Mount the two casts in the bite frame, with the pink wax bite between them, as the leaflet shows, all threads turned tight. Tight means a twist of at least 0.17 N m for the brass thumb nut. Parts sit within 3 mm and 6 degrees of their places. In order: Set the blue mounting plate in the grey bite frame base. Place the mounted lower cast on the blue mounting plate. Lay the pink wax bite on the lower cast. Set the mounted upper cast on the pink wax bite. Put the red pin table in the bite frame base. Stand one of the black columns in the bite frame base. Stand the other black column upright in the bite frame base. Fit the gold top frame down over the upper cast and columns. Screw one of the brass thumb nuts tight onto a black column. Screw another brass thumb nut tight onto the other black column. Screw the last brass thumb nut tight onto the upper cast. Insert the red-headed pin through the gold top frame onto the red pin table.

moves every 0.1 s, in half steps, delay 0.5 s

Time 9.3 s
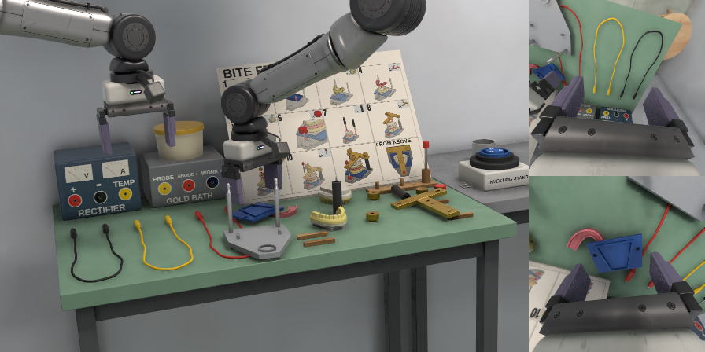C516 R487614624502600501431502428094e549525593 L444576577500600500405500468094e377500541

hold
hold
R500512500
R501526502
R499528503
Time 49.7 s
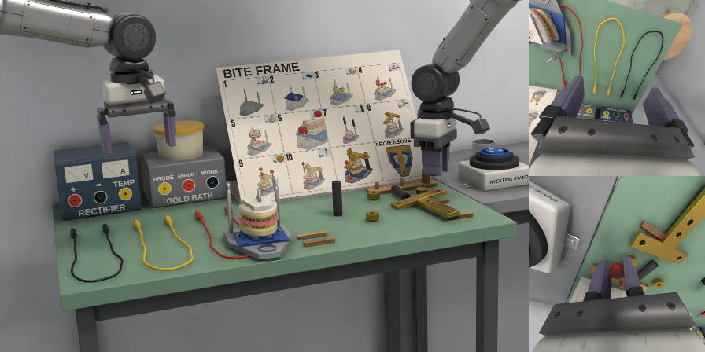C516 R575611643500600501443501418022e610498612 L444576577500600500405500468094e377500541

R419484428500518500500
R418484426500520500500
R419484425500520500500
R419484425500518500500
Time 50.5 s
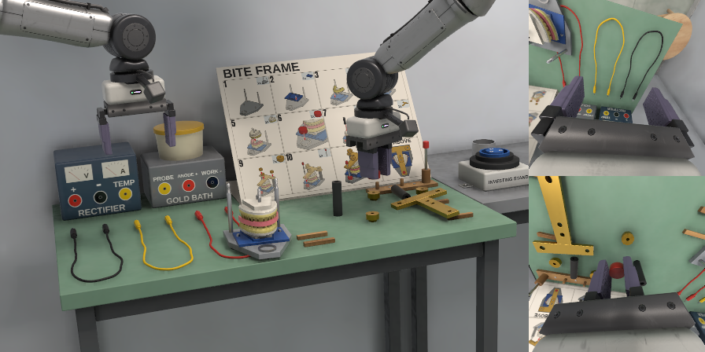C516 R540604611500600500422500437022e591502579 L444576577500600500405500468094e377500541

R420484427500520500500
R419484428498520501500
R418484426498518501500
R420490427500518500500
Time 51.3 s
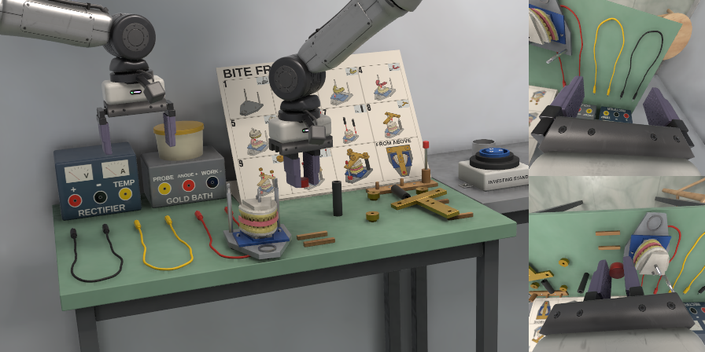C516 R506597579500600500408500461022e560495552 L444576577500600500405500468094e377500541

R501566502e499554552
R504546502e503538540
R502526499e505524527
R502514499e507516519
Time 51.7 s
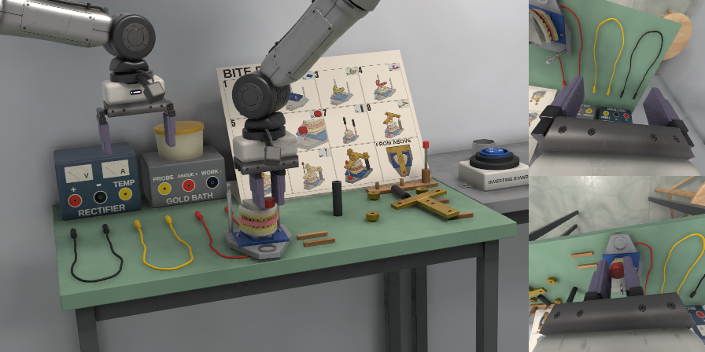C516 R494605568500600501405500470022e545497551 L443576577500600500405500468094e377500541

R503508501
hold
hold
R500500500
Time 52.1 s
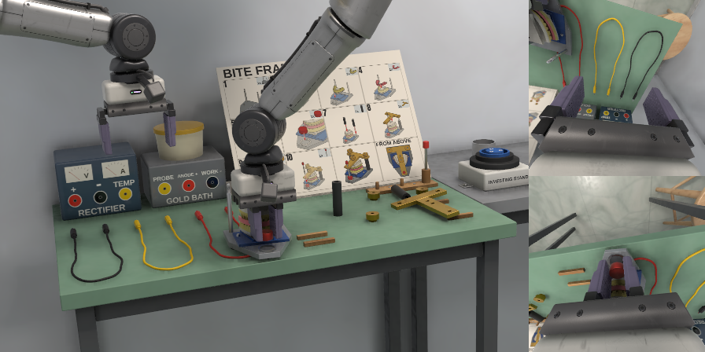C516 R494616568500600501405500470022e545506560 L444576577500600500405500468094e377500541

hold
hold
R500502500
R500504500
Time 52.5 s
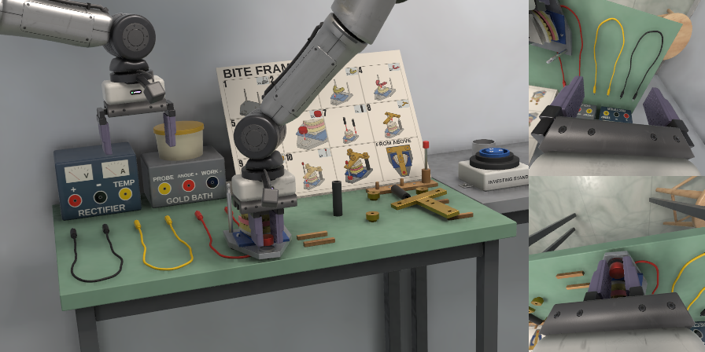C516 R494617568500600500405500470022e545507561 L444576577500600500405500468094e377500541

R500508500
R500510500
R500510500
R500508500
R500506500
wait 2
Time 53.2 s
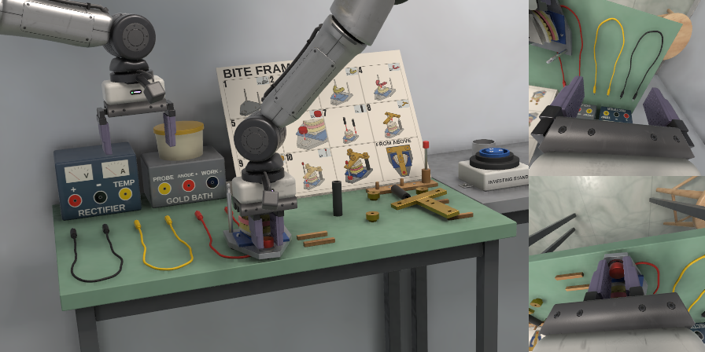C516 R494619568500600500405500470022e544508562 L444576577500600500405500468094e377500541

R500502500500500500511
hold
hold
hold
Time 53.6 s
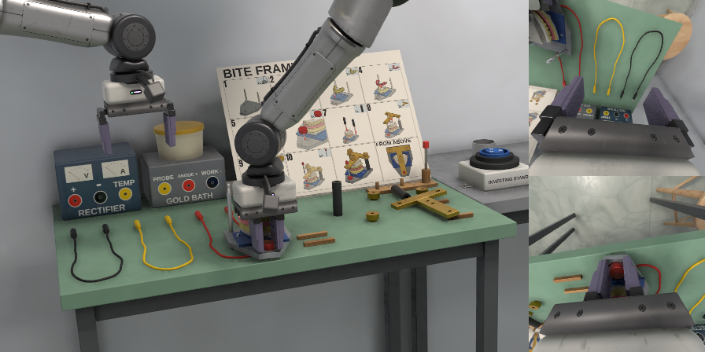C516 R494620569500600501405500470022e544509563 L444576577500600500405500468094e377500541

R500500500
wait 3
R500480500
R500456500
R501430497
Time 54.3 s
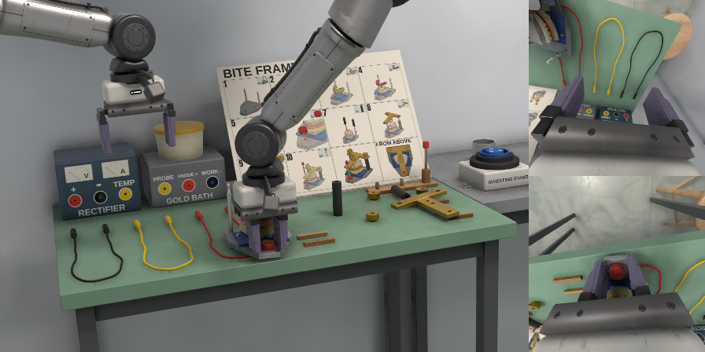C516 R494620568500600501405500470033e544509563 L444576577500600500405500468094e377500541

R502412503
R512410521
R528424542e554472481
R542456566e556496508
R552484583
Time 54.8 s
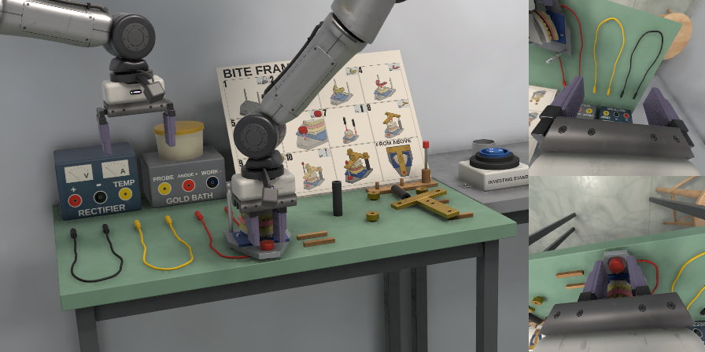C516 R494614569500600500405500470033e548504558 L444576577500600500405500468094e377500541

R557500594
R557506594500502500500
R558508591
R558506591
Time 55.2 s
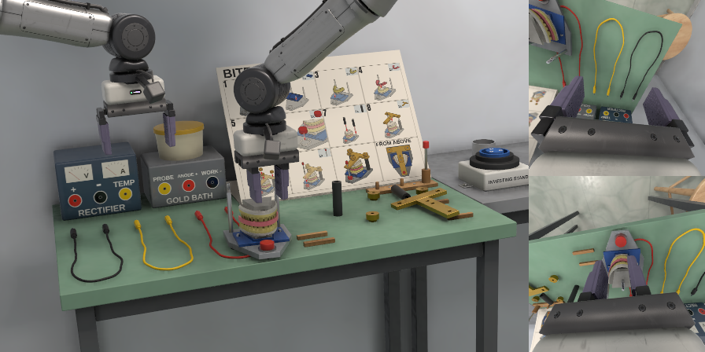C516 R498596574500600500405500470033e559498554 L444576577500600500405500468094e377500541

R558506591
R557506590
R551512581499502498500
R542516570
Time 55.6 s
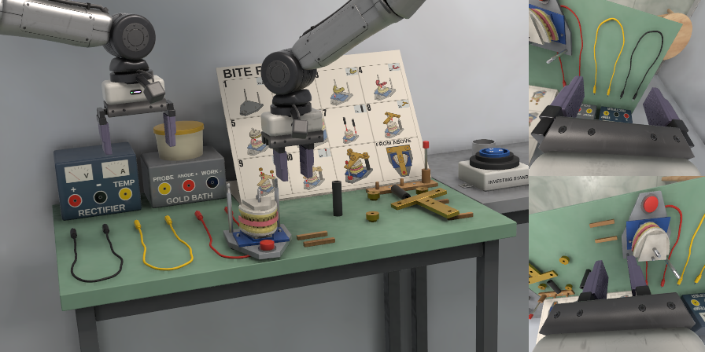C516 R510596593500600500404500471033e569502562 L444576577500600500405500468094e377500541

R526522543
R512526516
R503522501
R500512500
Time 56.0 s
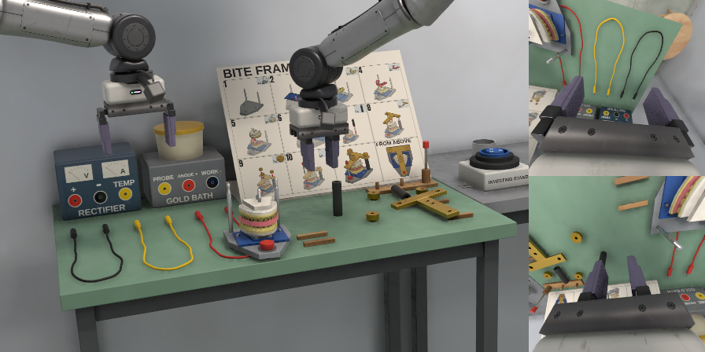C516 R522597613500600500404500471033e578507573 L444576577500600500405500468094e377500541

R500506500
hold
hold
hold
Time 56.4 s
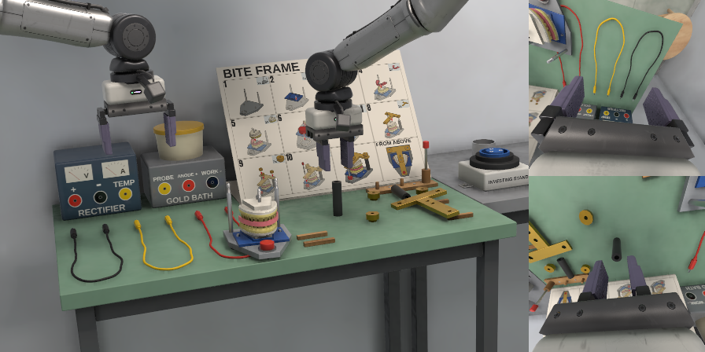C516 R527602620500600500404500472033e578510578 L444576577500600500405500468094e377500541

hold
R500516500
R500534500
R498540501
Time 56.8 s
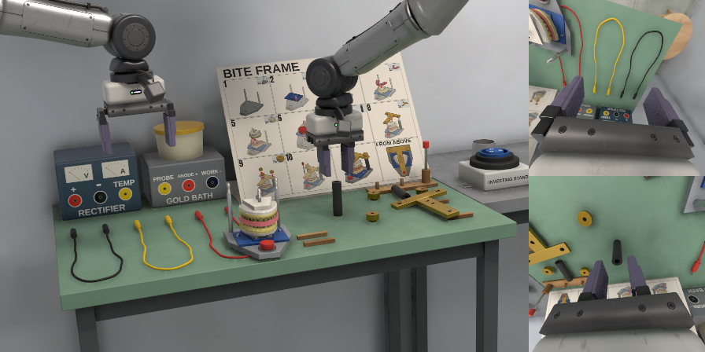C516 R527604620500600500404500472033e578510578 L444576577500600500405500468094e377500541

R498536501
R500530500
R500522500
R499512498
R500504500
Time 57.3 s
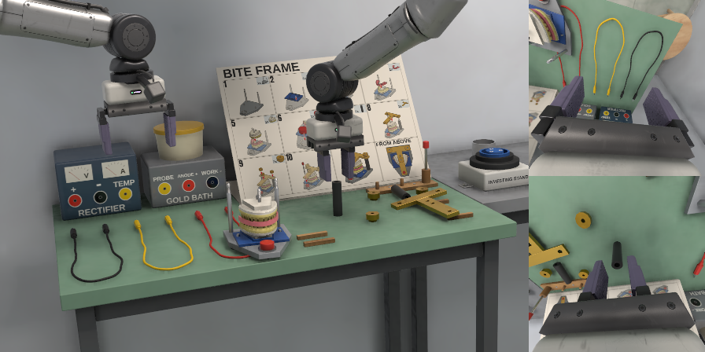C516 R527608620500600500404500472033e576512580 L444576577500600500405500468094e377500541

hold
R501500502500500500476
R500500500
hold
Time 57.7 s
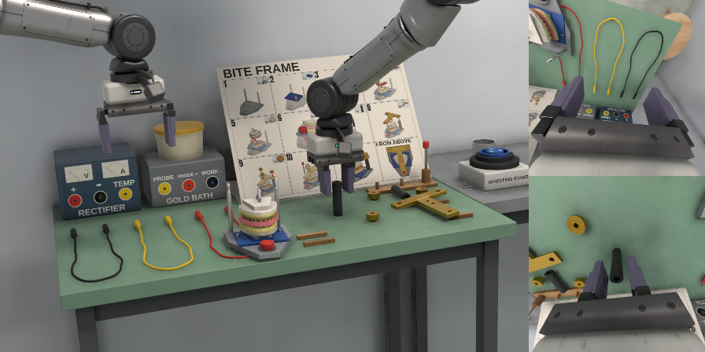C516 R527614620500600500404500472033e574514581 L444576577500600500405500468094e377500541

hold
hold
hold
hold
hold
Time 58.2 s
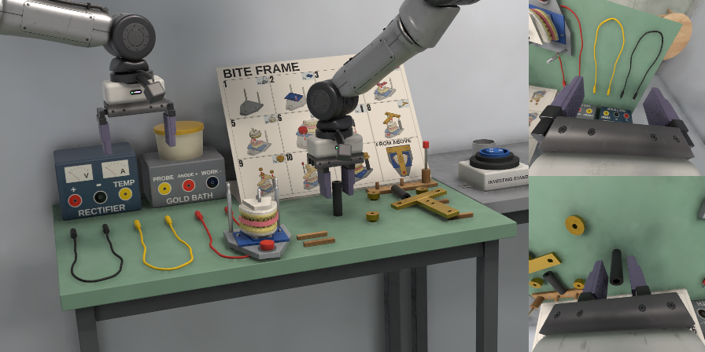C516 R527614620500600500404500472033e574514581 L444576577500600500405500468094e377500541

hold
hold
hold
hold
R497480499e512494497
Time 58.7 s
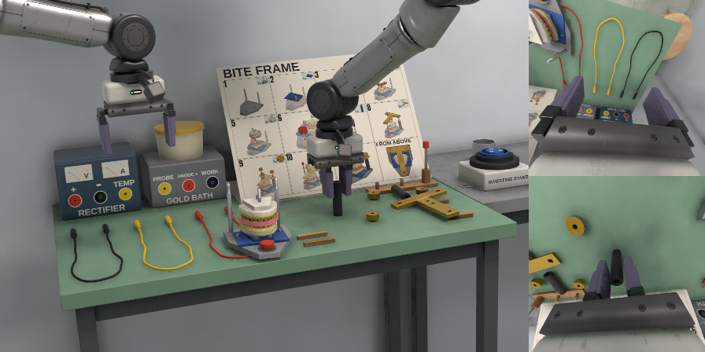C516 R527614620500600500404500472017e574514581 L444576577500600500405500468094e377500541

R491460494
R471446475500502500500
R448440457500504500500
R434434449500504500500
R434434449500504500500
R436434448500504500500
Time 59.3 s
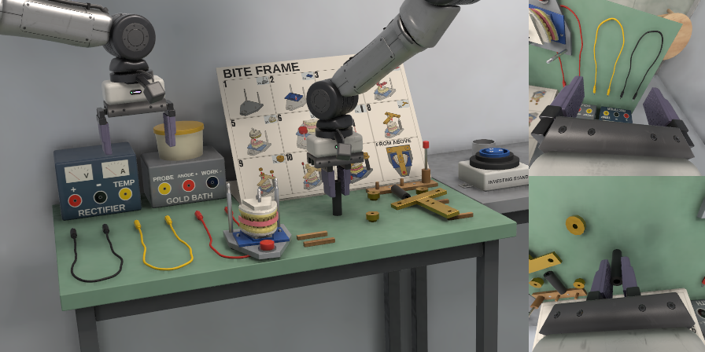C516 R526611620500600500404500472017e576513580 L443576577500600500405500468094e377500541

R436434448500504500500
R438440451500504500500
R445454456500504500500
R464484471
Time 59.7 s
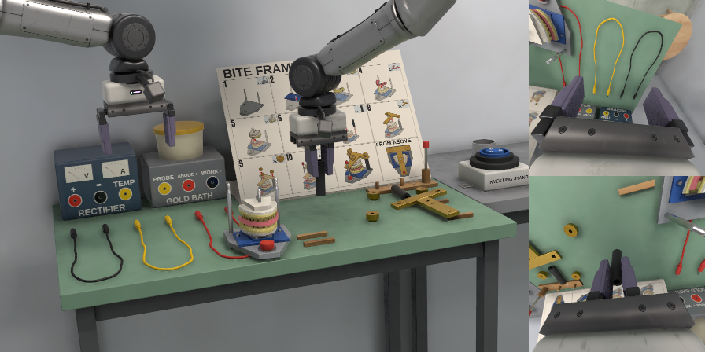C516 R515598612500600500403500474017e570508569 L444576577500600500405500468094e377500541

R483510487
R496518498
R500512500
R500506500
